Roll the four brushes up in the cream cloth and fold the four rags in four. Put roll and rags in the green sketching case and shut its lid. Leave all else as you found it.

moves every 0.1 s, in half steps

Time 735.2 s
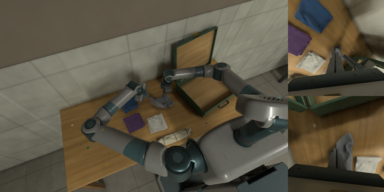C558 R535773424494600497514498401003e623691416 L502747408532590530527461588002e433678317

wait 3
R504500500
R506500501
hold
hold
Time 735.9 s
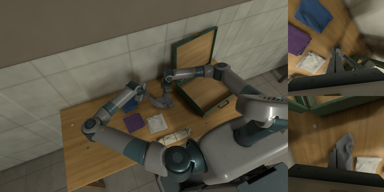C558 R536773424494600497514498401003e623691416 L502747408532590530527461588002e433678317

hold
R505484498502500501500 L503492499498494499500
R509470500503500504500 L500486500496490498500
R512450502503500506500 L500478500493484496500
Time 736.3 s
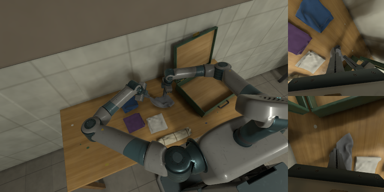C558 R536771424493600498514499401003e625690417 L502746408532590530524461589002e433678317

R516440504503500506500 L500474500491480495500
R518432505503500506500 L499470502491478495500
R519430506503500506500 L499470502491476495500
R519428506505500507500 L499468502491476495500
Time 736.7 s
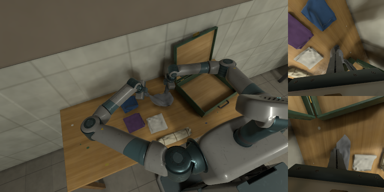C558 R539760426489599501514502401003e630686419 L501742409531590530511466593002e433676318

R519428506505500507500e534458512 L499468502491476495500
R519428506505500507500e531462510 L499468502491476495500
R518428505503500506500e529460509 L499466502491476495500
R518428505503498506500e530464507 L499462502491476495500
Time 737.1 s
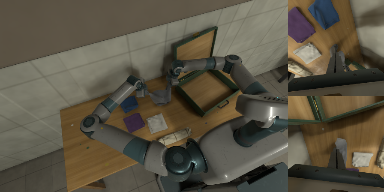C558 R542749427485599504514506401003e636679421 L500737409530591529497470595002e433673319

R518426505505498507500e531468506 L499456502491474495500
R518426505504498509500e534468505 L499454502491472495500
R519428503504498509500 L501452503492472493500
R517428502504498509500 L501450503494472494500
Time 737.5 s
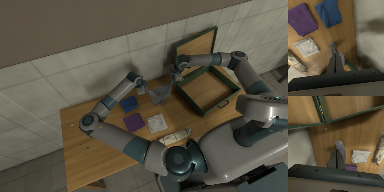C558 R544737428480598506515509402003e642673422 L500729410528591530481475595002e433670320

R519428503505498507500 L501448503494472494500
R517428502505498507500 L499448502494472494500
R516426504507498508500 L499448502492472493500
R517428502506498510500 L499450502492472493500
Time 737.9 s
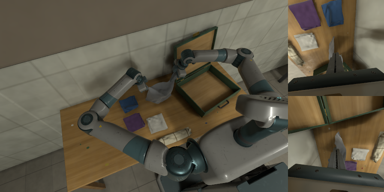C558 R547725429475596509515513402003e648668422 L500721410526591530465480591002e433666320

R517428502504498509500 L501450503492472493500
R516436504505498507500 L501454503494474494500
R512448502503498506500 L502462501496478495500e504478509
R509466500 L500476500e503484506
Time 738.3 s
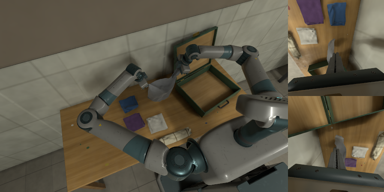C558 R549715430471595511516516403003e652664422 L500714411525592531452484586002e433662321

L501488498498494499500
hold
hold
L501498498
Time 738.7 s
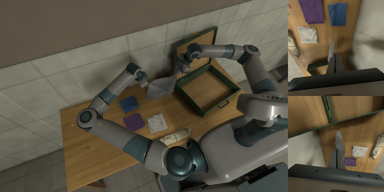C558 R549714430470595511516516403003e654662422 L500714411525592531450485585002e433661322

hold
hold
hold
hold
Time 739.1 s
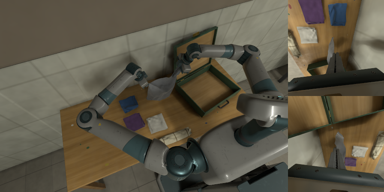C558 R549714430470595511516516403003e654662422 L500713411525592531451485586002e433661322

hold
hold
hold
hold
